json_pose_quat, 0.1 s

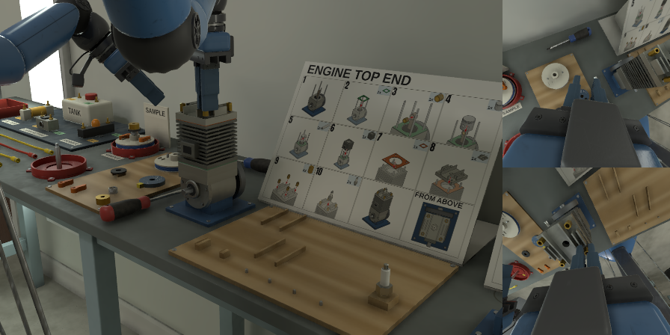R 518 85 212, 0 0 -100, -36 -93 0, 9. L 579 295 189, 54 -40 -74, -60 -80 0, 24. Base. Camera -175 -603 415, 72 61 -31, 65 -76 0
{"right": {"position": [0.518, 0.085, 0.212], "rotation": [0.002, -0.983, 0.184, -0.002], "gripper": 0.009}, "left": {"position": [0.579, 0.295, 0.189], "rotation": [0.112, 0.886, -0.294, 0.340], "gripper": 0.024}, "base": [0.000, 0.000, 0.000]}

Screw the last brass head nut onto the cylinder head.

{"right": {"position": [0.516, 0.083, 0.213], "rotation": [0.001, -0.913, 0.409, -0.002], "gripper": 0.000}, "left": {"position": [0.578, 0.295, 0.189]}}
